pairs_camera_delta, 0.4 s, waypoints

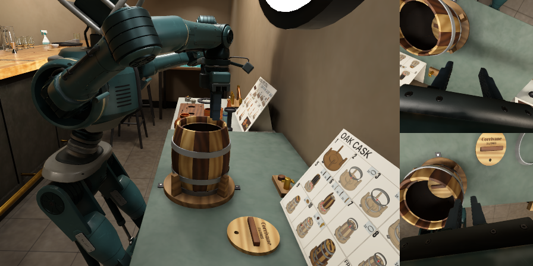R 42 -51 783, -3 96 28, 18 28 -94, 18. L 19 -178 1028, -1 98 20, -15 -20 97, 52. Base. Camera 531, 4 -93 -36

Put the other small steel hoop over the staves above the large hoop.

R: position x=+26 y=+93 z=-66 rotation rx=+6.9 ry=-6.2 rz=-0.3 | L: position x=+0 y=+0 z=+0 | base forward=+0 left=+0 turn_left=+0.0
